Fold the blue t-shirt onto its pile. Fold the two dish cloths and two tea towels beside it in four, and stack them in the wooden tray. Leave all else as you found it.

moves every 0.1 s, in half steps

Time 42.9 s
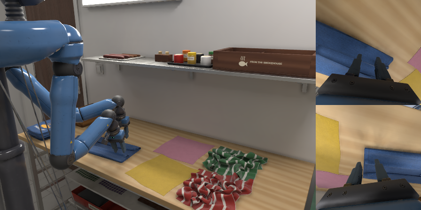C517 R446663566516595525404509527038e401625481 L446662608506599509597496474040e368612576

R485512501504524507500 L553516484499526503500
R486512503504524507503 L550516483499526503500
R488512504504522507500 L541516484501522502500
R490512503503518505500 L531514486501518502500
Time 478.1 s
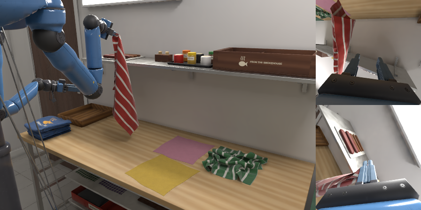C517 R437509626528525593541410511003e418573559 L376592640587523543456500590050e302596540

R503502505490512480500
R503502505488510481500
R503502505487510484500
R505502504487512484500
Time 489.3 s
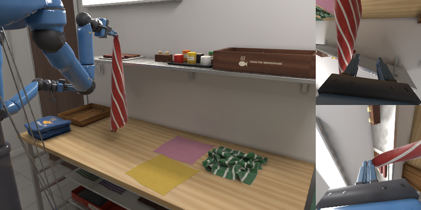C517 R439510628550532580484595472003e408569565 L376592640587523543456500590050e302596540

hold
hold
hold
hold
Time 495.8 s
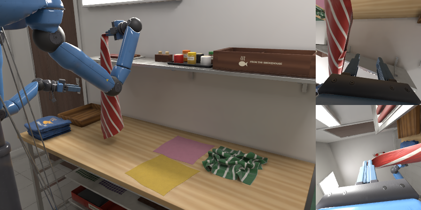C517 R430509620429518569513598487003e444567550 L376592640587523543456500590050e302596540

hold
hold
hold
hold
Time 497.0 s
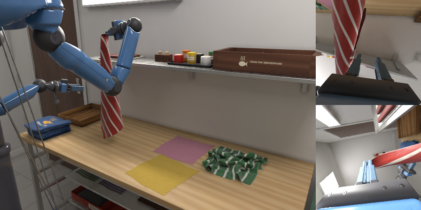C517 R430509620429518569513598488003e444567550 L385587625580520557442499581041e286592534

L534486474503486496500
L538486478501488497500
L544484480501488497500
L547484482502486499496
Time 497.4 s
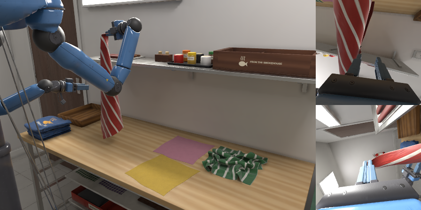C517 R430509620429518569513598487003e444567550 L395583619573517566433500574041e283594543

L546486489502486499500
L543488496502490499495
L533492499502492499500
L522494500502494499500
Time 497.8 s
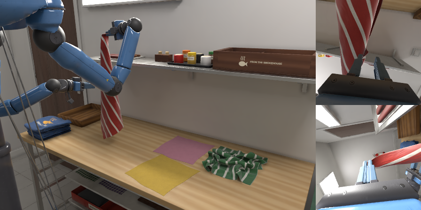C517 R430509620429518569513598487003e444567550 L403581618568516572428499569036e290596552

hold
L500500500
hold
hold
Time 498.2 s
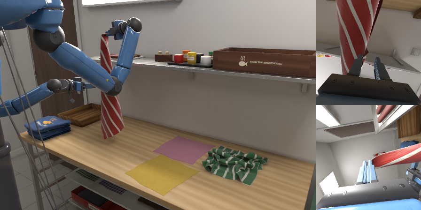C517 R430509620429518569513598487003e444567550 L404581618568515572427499569036e292597552

hold
L507500505
L513500511
L517500516
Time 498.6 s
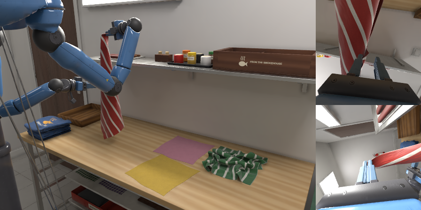C517 R430509620429518569513598487003e444567550 L405581620568516572427499569036e294597553

L522500520
L524502524
L522502525500500500497
L522504525
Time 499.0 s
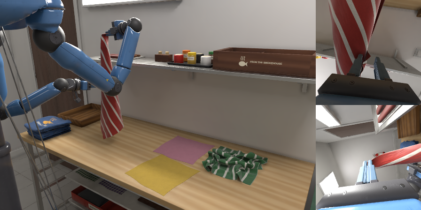C517 R430509620429518569513598487003e444567550 L410582625568515572427499569036e300598555

L521504523
L518502518
L513504511499500498476
L508500503
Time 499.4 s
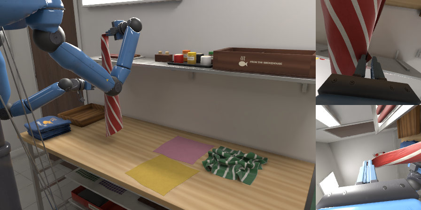C517 R430509620429518569513598487003e444567550 L415582629568515572427500569019e305598556

L506500495
hold
hold
hold
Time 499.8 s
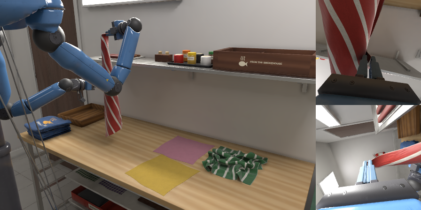C517 R430509620429518569513598487003e444567550 L415583628568515572427500569012e305598557

L500500500501500502494
L502500499501500502494
L502498499500500500494
hold
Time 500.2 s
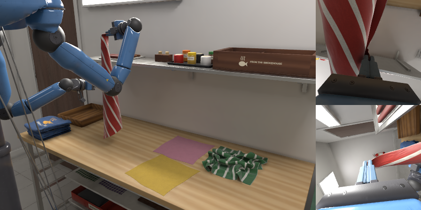C517 R430509620429518569513598487003e444567550 L416583628568515572427499569002e306598557

hold
L499500498500500500495
hold
hold
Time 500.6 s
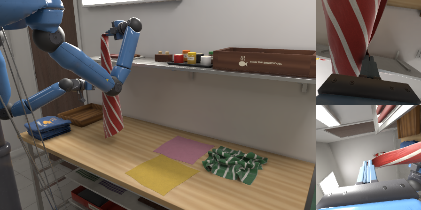C517 R430509620429518569513598487003e444567550 L416583628568515572427499569002e306598557

hold
hold
hold
hold
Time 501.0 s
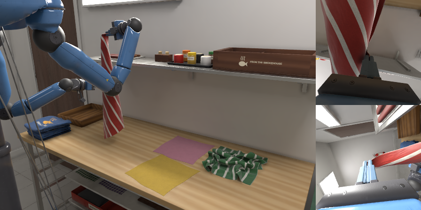C517 R430509620429518569513598487003e444567550 L416583628568515572427499569002e306598557

hold
hold
hold
hold
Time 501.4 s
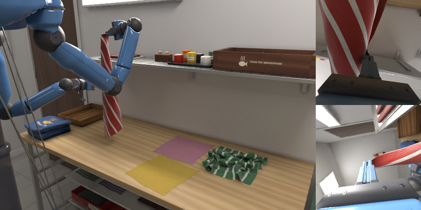C517 R430509620429518569513598487003e444567550 L416583628568515572427499569002e306598557

hold
hold
hold
hold
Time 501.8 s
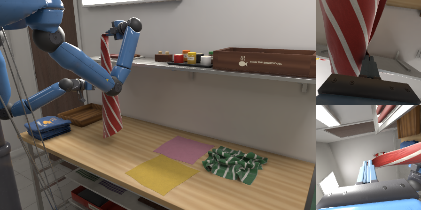C517 R430509620429518569513598487003e444567550 L416583628568515572427499569002e306598557

hold
hold
hold
R502500499501506497500 L494496505502500504500
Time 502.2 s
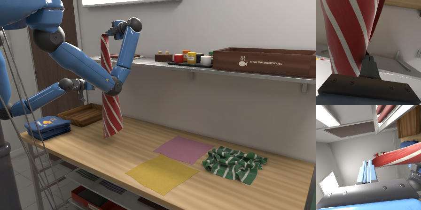C517 R430509620430518569513598487003e444567550 L416583628568516572427499569002e306598557

R506502499500512496500 L488490511505498509500
R511502499501516493500 L481486516507496514500
R512504498500522491500 L475482522509494518500
R517506498499528489500 L471474526514494522500
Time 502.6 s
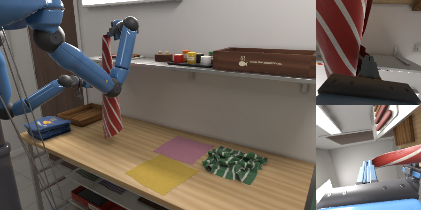C517 R433510620442522578517597485003e444569549 L411579633563519575426486566002e306598557

R521506498501532488500 L466470531515494528500
R521508498502534490500 L465466532515494528500
R520508499501534493500 L466466531515494528500
R519510497499532494500 L468466530513496529500
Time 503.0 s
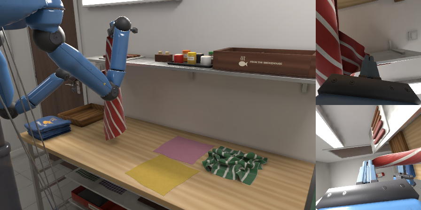C517 R438512620466525591519596481003e441572547 L404572640556523580429463560002e309598559

R521510496498532496500 L470464529513498529500
R521510496499532498500 L473462525513500529500
R519508497500530500500 L474462525513502529500
R519510497501528502500 L478462523513502529500
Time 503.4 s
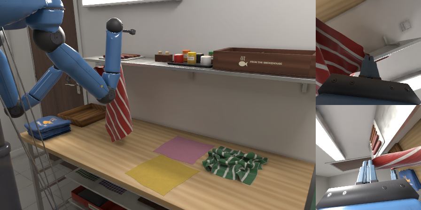C517 R442514619488526596515596476003e436576546 L398564645551527582441442556002e315598562

R519510497501528502500 L480460522512504528500
R519510497499528503500 L482458521512506528500
R519512497499528503500 L482456521513506529500
R518512495500528504500 L483456520513506529500
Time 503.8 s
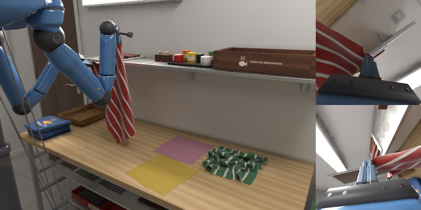C517 R446517618506526596508596474003e431579545 L394556650548530582455428553002e322596568

R518514495498526505500 L484454517515508528500
R518514495498526505500 L484452517516510530500
R518514495498526505500 L486450516516510530500
R517514498498526505500 L486448516515512528500
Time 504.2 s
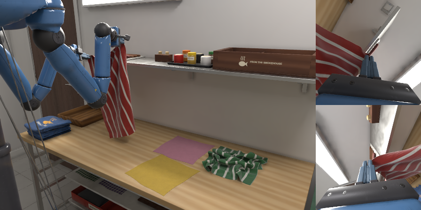C517 R450520617524528593499596472003e426581545 L391545654547531582477414546002e329593576

R517514498498526505500 L488448515515512528500
R516514496498526505500 L489446514517514529500
R515516494497524504500 L493446513517514529500
R513514495497522504500 L494452510516512526500
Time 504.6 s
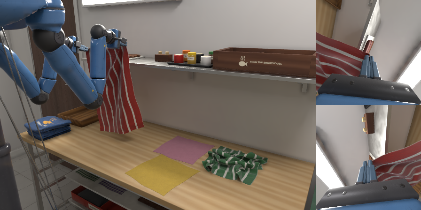C517 R454524617542530585489595472003e420582546 L388532657549532581504406534002e337588587

R512512496499518503500 L495460507514510522500
R508508498499514503500 L496470505511508517500
R505504497499510503500 L499478503508506512500
R504502498 L501488502504504507500
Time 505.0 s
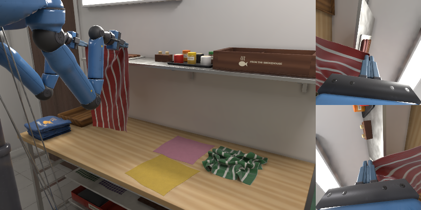C517 R456526616549532581484595472003e418583546 L388526658550532581517405527002e341584593

R502500499500502500500 L500496500
hold
hold
hold
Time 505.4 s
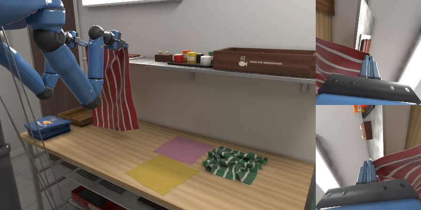C517 R456526616550532581484595472003e417583546 L388526658550532580518405527002e342583593

hold
hold
hold
hold
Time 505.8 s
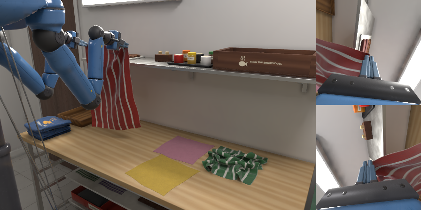C517 R456526616550532581484595472003e417583546 L388526658550532580517405527002e341583593

hold
hold
hold
hold
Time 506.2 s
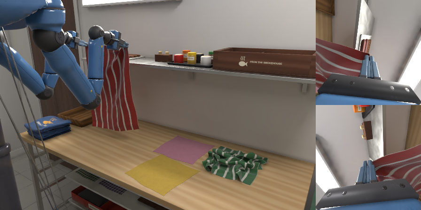C517 R456526616550532581484595472003e417583546 L388526658550532581517405527002e341583593

hold
hold
hold
hold
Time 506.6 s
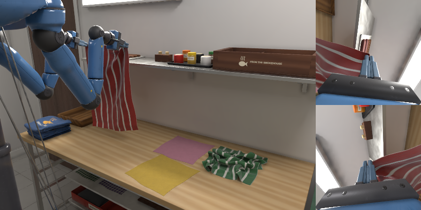C517 R456526616550532581484595472003e417583546 L388526658550532581517405527002e341583593

hold
hold
hold
R499508498502502504500 L502496499503500501500
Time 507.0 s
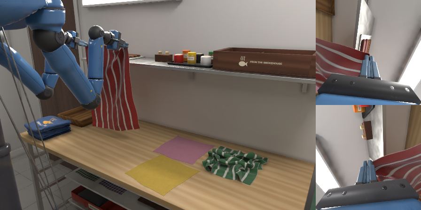C517 R456526616550532581484595473003e417583546 L388526658550532581518405527002e341583593

R499516498505506509500 L504494495505502504500
R499524498507508514500 L508492494506504508500
R498534496509510518500 L512488492509504509500
R495542496514514522500 L515486490513506511500
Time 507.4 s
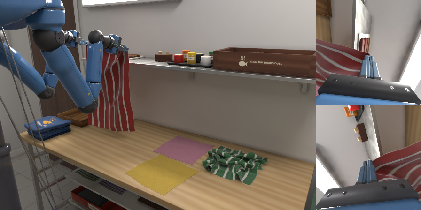C517 R456532616552533579471594480003e415586542 L390524657550530581524405521002e343583593

R495548496516516526500 L517484489514506513500
R495548496517516525500 L518484486514506513500
R494548497517516525500 L518484486515506515500
R492546497517516525500 L519484488515506515500
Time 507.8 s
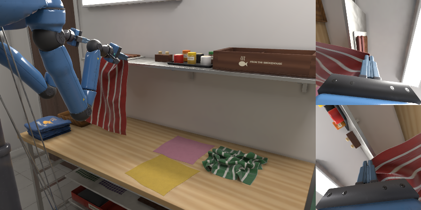C517 R455542615555533577454589495003e409592532 L393521655551527582534406510002e346581592

R492546497516514523500 L519484488515506515500
R492544497516512523500 L519486488515506515500
R491542496518512522500 L519486488515506515500
R491542496517514520500 L519486488515504515500
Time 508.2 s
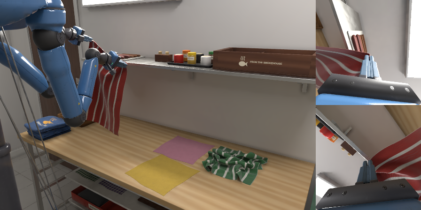C517 R453552615557533576439578512003e405595522 L398518652551524582545411499002e350580590

R491540496517512520500 L519486488515504515500
R487538498519510519500 L518488486515506515500
R486536498519510519500 L518488486513504516500
R484536499519508519500 L519488488513504516500
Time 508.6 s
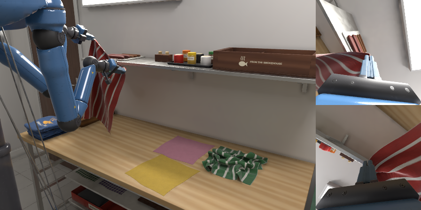C517 R450561614559531575430566528003e401597513 L402515649551522583555417488002e353579588

R480536501519506519500 L520488487513504516500
R477536503518506518500 L519488485513504516500
R473534505518504518500 L518488486513504516500
R470534507519502519500 L519490485515506515500
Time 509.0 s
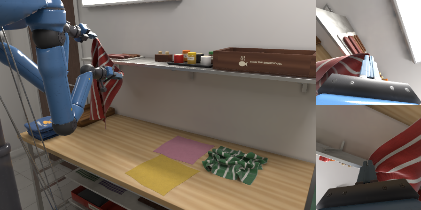C517 R445569615558528577423550540003e399598505 L406513646551520583564426478002e357578586

R465532507519500519500 L519490485515506515500
R463530508518498518500 L517490485514504518500
R460532510518496518500 L517490485514504518500
R460530510519496519500 L519490484513504516500
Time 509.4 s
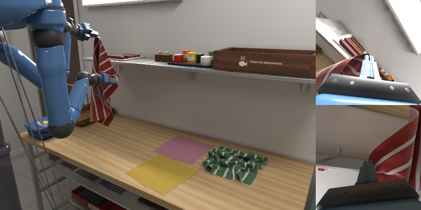C517 R436577617553524581416530545003e398598498 L411510643552518584573439467002e359577584

R458530510519496519500 L519490481513504516500
R455528512519494519500 L518492482514504518500
R455526512517492520500 L519492484514504518500
R460522510515492519500 L515494485512502514500
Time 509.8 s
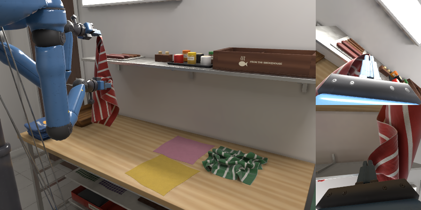C517 R428583619547520586412513545003e398598494 L415509639552516584578452461002e362576581

R466516509513494516500 L511494487508502512500
R474512507510494511500 L509496491507502510500
R480508506506496508527 L507496492505502506500
R490504503
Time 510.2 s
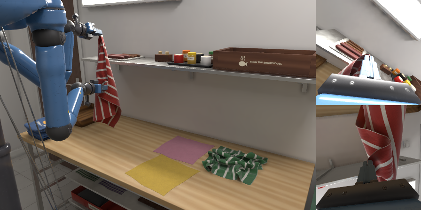C517 R421586621541518589409501542003e398598492 L417508637552515584581460457002e363575579

hold
R499500498
hold
R500500500 L500500500
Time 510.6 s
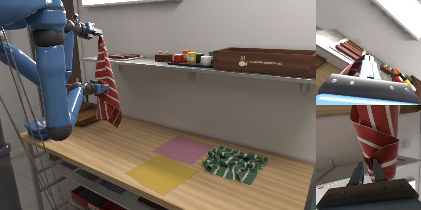C517 R421586621541518589409501542030e398598492 L417508637552515584581460457002e363575579

R499500498500500500520 L500500500501500502500
R494498489
R491494478500500500508
R485492467
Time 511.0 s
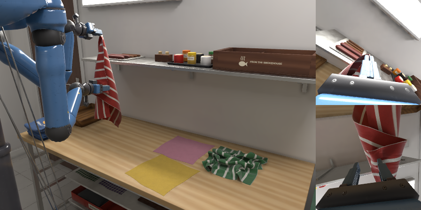C517 R420585618541518589409501542052e398598489 L417508637552515584581460457002e363575579

R481490458
R482490460
R486494469
R493498483
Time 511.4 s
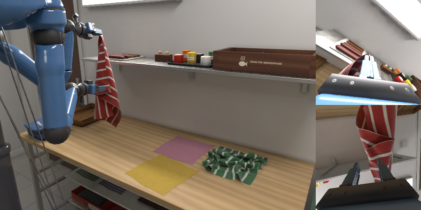C517 R416584610541518589409501542052e400596482 L417508637552515584581460457002e363575579

hold
hold
hold
hold
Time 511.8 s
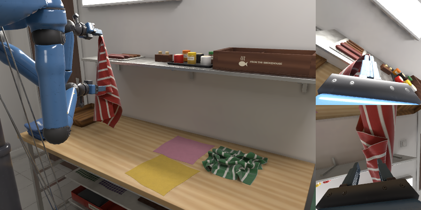C517 R416584610541518589409501542052e400596481 L417508637552515584581460457002e363575579

R499498498
hold
hold
hold
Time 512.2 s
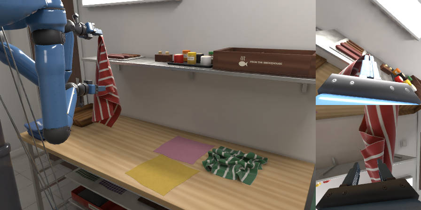C517 R416584610541518589409501542052e400596481 L417508637552515584581460457002e363575579

hold
hold
hold
hold
